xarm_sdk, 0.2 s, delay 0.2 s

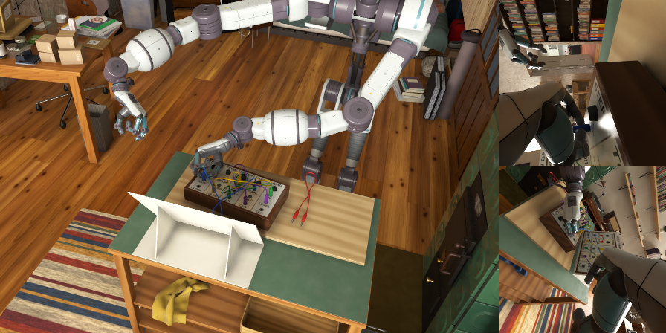R 784 -691 1008, 50 -8 -87, 16 99 0, 35, tips 23 20 140, 23 96 142, 9 54 93. L 764 -387 894, 84 17 -51, -26 96 -11, 0, tips 22 -43 133, 27 -69 136, 9 -56 78. Base. Camera 1869 211 2044, -71 -26 -66, -38 92 4
right.set_servo_cartesian([784.2, -691.1, 1007.5, 179.8, 30.1, 170.7])
right.set_gripper_position(249)
right.move_thumb(23.3, 20.0, 140.0)
right.move_index(23.0, 96.3, 141.5)
right.move_middle(8.9, 54.2, 93.3)
left.set_servo_cartesian([764.3, -387.2, 893.8, -168.1, 58.5, -154.8])
left.set_gripper_position(0)
left.move_thumb(21.6, -43.1, 132.8)
left.move_index(27.2, -69.3, 135.8)
left.move_middle(8.7, -56.1, 78.2)
base.move(0.0, 0.0, 0.0)

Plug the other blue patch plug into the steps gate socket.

right.set_servo_cartesian([786.1, -692.3, 1005.6, 179.7, 30.0, 170.7])
right.set_gripper_position(252)
right.move_thumb(23.3, 19.9, 140.0)
right.move_index(23.0, 96.8, 141.4)
right.move_middle(8.9, 54.2, 93.4)
left.set_servo_cartesian([766.3, -387.7, 888.0, -168.4, 58.4, -155.0])
left.move_thumb(25.0, -58.2, 125.6)
left.move_index(30.2, -54.4, 126.8)
left.move_middle(8.7, -56.1, 78.3)
base.move(-0.1, -0.1, 0.0)
